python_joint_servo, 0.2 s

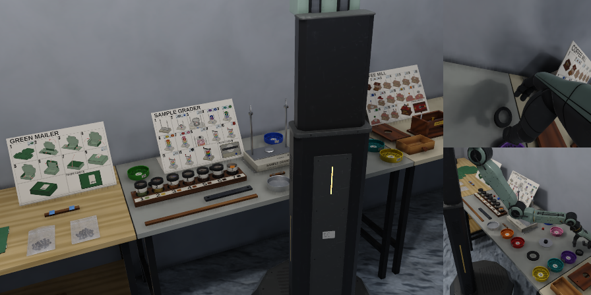R joints 34 29 68 9 -60 -15, 681 -344 78, 1 0 -100, 94 -35 1, 78, tips 19 7 148, 31 104 150, 8 105 149, -13 48 79. Torso joints 667. Base. Camera -1434 398 957, 91 -2 -42, -5 -100 -6
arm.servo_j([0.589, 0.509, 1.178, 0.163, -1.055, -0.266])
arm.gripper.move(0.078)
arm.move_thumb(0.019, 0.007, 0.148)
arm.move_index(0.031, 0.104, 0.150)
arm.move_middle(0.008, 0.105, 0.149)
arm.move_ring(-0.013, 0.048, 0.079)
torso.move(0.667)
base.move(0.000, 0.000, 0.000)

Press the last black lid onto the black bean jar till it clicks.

arm.servo_j([0.586, 0.518, 1.088, 0.169, -0.975, -0.279])
arm.gripper.move(0.067)
arm.move_thumb(0.019, 0.014, 0.148)
arm.move_index(0.031, 0.098, 0.150)
arm.move_middle(0.008, 0.100, 0.149)
